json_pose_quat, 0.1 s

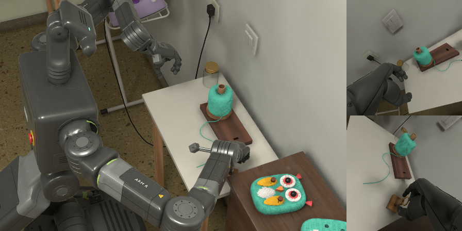R 510 -239 58, 10 -9 -99, 66 75 0, 17, tips 15 24 125, 15 69 125, 6 43 75, -10 40 66, -21 39 60. L 419 108 204, 0 0 -100, -99 -17 0, 38, tips 15 -20 125, 24 -73 125, 6 -73 125, -10 -40 66, -22 -39 60. Base. Camera -33 -1079 1414, 25 62 -75, 93 -37 0
{"right": {"position": [0.510, -0.239, 0.058], "rotation": [0.064, 0.351, 0.934, -0.023], "gripper": 0.017, "thumb": [0.015, 0.024, 0.125], "index": [0.015, 0.069, 0.125], "middle": [0.006, 0.043, 0.075], "ring": [-0.010, 0.040, 0.066], "little": [-0.021, 0.039, 0.060]}, "left": {"position": [0.419, 0.108, 0.204], "rotation": [0.000, 0.764, -0.645, 0.000], "gripper": 0.038, "thumb": [0.015, -0.020, 0.125], "index": [0.024, -0.073, 0.125], "middle": [0.006, -0.073, 0.125], "ring": [-0.010, -0.040, 0.066], "little": [-0.022, -0.039, 0.060]}, "base": [0.000, 0.000, 0.000]}

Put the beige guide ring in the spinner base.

{"right": {"gripper": 0.018, "thumb": [0.014, 0.024, 0.124], "index": [0.015, 0.070, 0.125], "little": [-0.021, 0.039, 0.059]}, "left": {"position": [0.419, 0.107, 0.204], "index": [0.023, -0.074, 0.125], "ring": [-0.010, -0.041, 0.065], "little": [-0.021, -0.039, 0.060]}}
